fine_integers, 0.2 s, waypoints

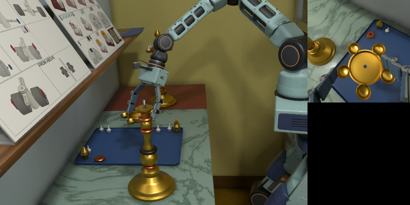R 572 158 159, 22 45 -87, 90 -44 1, 114. Base. Camera 111 1185 630, 34 -87 -36, -94 -34 -7
57215,15846,15939,-23696,-14893,-6393,11429,0,0,0

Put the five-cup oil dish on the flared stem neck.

55029,18793,20439,-22800,-15934,-6284,10501,-4,2,-1
